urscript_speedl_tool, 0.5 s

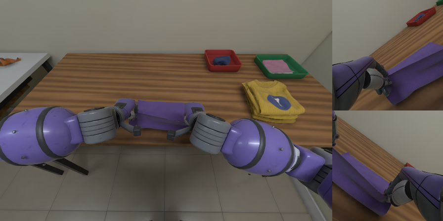R 83 418 275, 1 98 19, 4 -19 98, 0, tips 10 47 123, 22 48 125, 2 54 127, -13 47 122. L -129 418 291, 1 98 18, -7 18 -98, 0, tips 21 -60 120, 21 -71 125, 5 -39 120, -12 -49 120. Base. Head 0 52. Camera 506, 0 78 62, 100 0 0

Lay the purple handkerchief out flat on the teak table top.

speedl(in_tool([-0.004, 0.076, 0.004, 0.51, 0.00, 0.02]), a=5) # right
rq_move(255) # right
set_thumb([0.000, 0.000, 0.000]) # right
set_index([0.000, 0.000, 0.000]) # right
set_middle([0.000, 0.000, 0.000]) # right
set_ring([0.000, 0.000, 0.000]) # right
speedl(in_tool([0.003, -0.091, 0.008, -0.50, 0.02, 0.06]), a=5) # left
rq_move(255) # left
set_thumb([0.001, -0.004, -0.005]) # left
set_index([-0.001, 0.005, -0.002]) # left
set_middle([0.000, 0.003, -0.001]) # left
set_ring([0.000, -0.006, 0.003]) # left
set_base([0.000, 0.000, 0.000])
set_head([0.00, 0.00])
